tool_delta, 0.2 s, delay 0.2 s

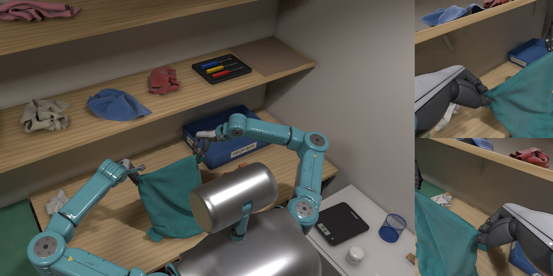R -1 1001 1063, -33 90 -28, -66 -1 75, 0, tips 15 39 125, 22 50 126, 8 50 125. L -214 1001 929, 39 91 17, 40 0 -92, 0, tips 14 -40 125, 21 -52 126, 3 -49 127. Base. Camera 1311, 3 65 76, 100 -4 0

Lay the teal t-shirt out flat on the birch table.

R509517519500498500500t505538480i497475487m497489494 L475488503499498500500t506462481i498523488m503514492 B500500500
